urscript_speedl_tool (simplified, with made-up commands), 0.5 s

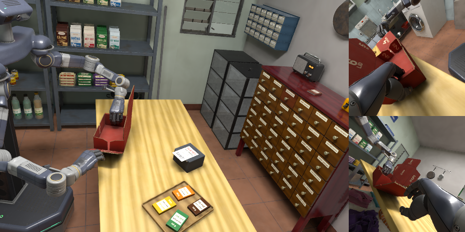R -241 831 905, 30 70 65, 29 -72 63, 30, tips 15 24 125, 21 69 125, 4 69 125, -12 70 121, -27 72 109. L -233 873 1311, 0 100 -2, 7 2 100, 6, tips 15 -36 124, 21 -57 125, 5 -56 125, -13 -56 122, -27 -55 109. Base. Camera 1727, 8 51 86, 99 -15 0

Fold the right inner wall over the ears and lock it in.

right: speedl(in_tool([0.002, 0.054, 0.055, -0.01, 0.06, -0.06]), a=5)
right: rq_move(84)
right: set_thumb([0.000, -0.035, 0.000])
right: set_index([0.001, 0.034, -0.001])
right: set_middle([0.000, 0.035, 0.000])
right: set_ring([0.000, 0.035, 0.001])
right: set_little([-0.001, 0.035, -0.001])
left: speedl(in_tool([0.000, 0.000, 0.000, 0.00, 0.00, 0.00]), a=5)
left: rq_move(255)
left: set_thumb([0.000, 0.002, -0.001])
left: set_index([0.000, -0.002, 0.000])
left: set_middle([0.000, 0.000, 0.000])
left: set_ring([0.000, 0.000, 0.000])
left: set_little([0.000, 0.000, 0.000])
set_base([0.000, 0.000, 0.000])
